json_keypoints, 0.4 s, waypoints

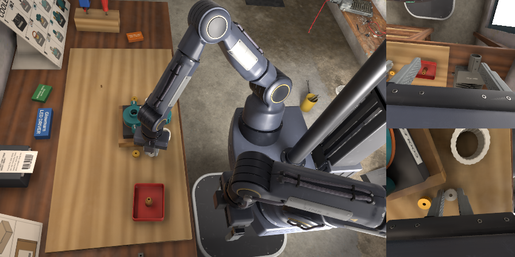R 459 -90 35, 0 0 -100, -97 25 0, 24. L 297 217 299, 0 0 -100, 0 100 0, 110. Base. Camera 491 411 1013, -17 -51 -84, -99 12 12
{"right": {"points": [458.4, -89.9, 155.3, 480.0, -95.3, 35.3, 437.9, -84.4, 35.2]}, "left": {"points": [297.2, 217.3, 418.6, 296.9, 282.3, 298.7, 296.9, 152.3, 298.6]}, "base": [0.0, 0.0, 0.000]}

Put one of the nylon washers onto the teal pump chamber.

{"right": {"points": [472.0, -106.2, 234.1, 483.1, -106.9, 114.2, 463.2, -104.5, 114.1]}, "left": {"points": [296.3, 217.2, 419.0, 296.1, 282.3, 299.1, 296.0, 152.3, 298.9]}, "base": [0.1, 0.0, 0.000]}
